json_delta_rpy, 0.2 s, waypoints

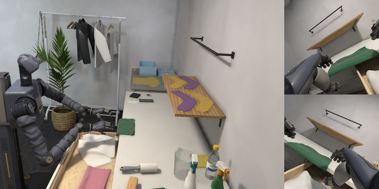R 593 -43 145, 69 20 -69, 71 0 71, 64, tips 15 8 124, 21 86 125, 4 86 125, -13 87 121, -27 89 109. L 604 165 138, 69 -19 -69, -71 -1 -71, 64, tips 15 -7 124, 21 -86 125, 4 -86 125, -13 -87 121, -27 -89 109. Base. Camera 472 -1645 1042, 21 91 -35, 98 -20 6

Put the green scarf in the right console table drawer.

{"right": {"position": {"x": 13.8, "y": 17.6, "z": -10.0}, "rotation": {"roll": -0.2, "pitch": -3.5, "yaw": -4.0}, "grip": 0.67, "thumb": {"thumb_x": 0.0, "thumb_y": -1.0, "thumb_z": 0.0}, "index": {"index_x": 0.0, "index_y": 1.0, "index_z": 0.0}, "middle": {"middle_x": 0.0, "middle_y": -0.6, "middle_z": 0.1}, "ring": {"ring_x": 0.0, "ring_y": 0.2, "ring_z": 0.0}, "little": {"little_x": 0.0, "little_y": 0.0, "little_z": 0.1}}, "left": {"position": {"x": 23.6, "y": 15.6, "z": -10.0}, "rotation": {"roll": -0.2, "pitch": -3.5, "yaw": -4.0}, "thumb": {"thumb_x": 0.0, "thumb_y": 0.4, "thumb_z": 0.0}, "index": {"index_x": -0.1, "index_y": 0.5, "index_z": 0.0}, "middle": {"middle_x": 0.0, "middle_y": -0.2, "middle_z": 0.0}, "ring": {"ring_x": 0.1, "ring_y": 0.6, "ring_z": 0.0}, "little": {"little_x": 0.0, "little_y": -1.0, "little_z": 0.0}}, "base": {"forward": 0.2, "left": 0.0, "turn_left": 0.1}}
